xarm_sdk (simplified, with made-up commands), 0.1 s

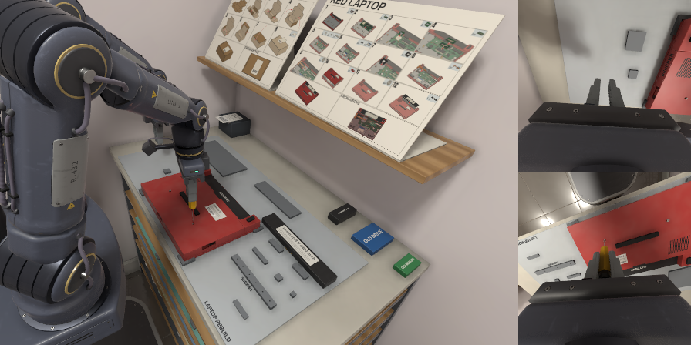R 365 -82 149, 1 0 -100, 22 98 0, 16. L 420 322 103, 0 0 -100, 0 -100 0, 15. Base. Camera 134 -632 620, 53 64 -55, 81 -58 10
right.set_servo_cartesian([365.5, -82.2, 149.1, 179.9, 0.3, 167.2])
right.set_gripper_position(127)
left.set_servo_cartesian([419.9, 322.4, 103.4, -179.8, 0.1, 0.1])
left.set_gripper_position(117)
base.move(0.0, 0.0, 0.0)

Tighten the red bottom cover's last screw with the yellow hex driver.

right.set_servo_cartesian([365.6, -81.2, 147.6, 180.0, 0.3, 136.1])
right.set_gripper_position(1)
left.set_servo_cartesian([419.8, 322.4, 103.4, -179.8, 0.0, 0.1])
base.move(0.0, -0.1, 0.0)
